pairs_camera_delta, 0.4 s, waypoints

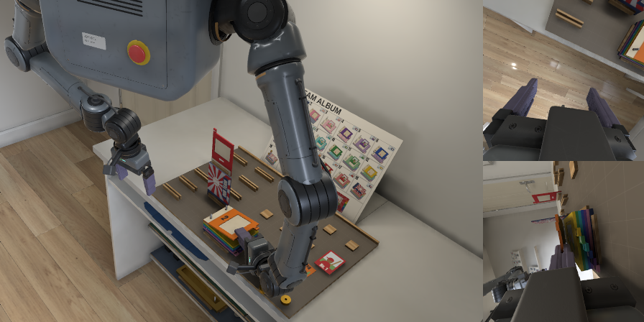R -2 204 1368, -43 -44 79, 3 86 50, 3. L -291 58 1358, 1 70 71, 83 40 -40, 94. Base. Camera 1053, 8 -79 -60

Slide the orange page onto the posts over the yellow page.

R: position x=+0 y=+1 z=+1 rotation rx=+0.0 ry=-0.1 rz=+0.1 grip=+11 | L: position x=+0 y=+0 z=+0 | base forward=+0 left=+0 turn_left=+0.0
